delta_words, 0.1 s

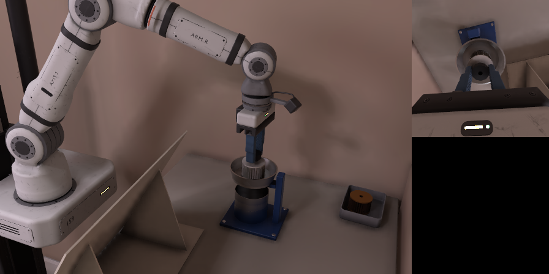R 118 473 868, 1 100 0, -51 1 -86, 32. Base. Camera 1499, 0 44 90, 100 -1 0

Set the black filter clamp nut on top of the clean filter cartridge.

R down 1 cw 25 close 32 B500500500
